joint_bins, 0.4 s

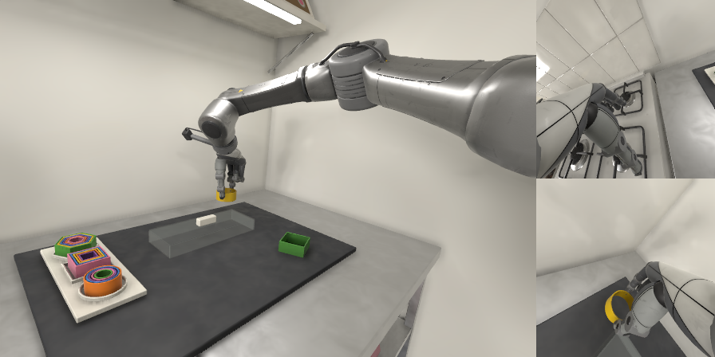R joints 89 80 -110 56 -99 70 -91, 625 -712 87, 1 0 -100, 0 -100 0, 34, tips 13 16 134, 17 85 135, 7 47 75, -11 43 67. L joints 86 35 -57 105 58 -100 79, 674 0 254, 0 0 -100, -100 0 0, 104, tips 9 10 133, 25 -112 135, 7 -113 135, -11 -113 131. Torso joints 670. Base. Camera 291 8 320, 27 -93 -23, -95 -30 9

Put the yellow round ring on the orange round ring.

152 126 121 173 120 154 168 48 128 128 128 128 128 128 128 128 125 128 129 125 128 128 128 128 128 128 128 255 128 128 128 128 128 128 128 128 128 128 128 128 129 128 128 128
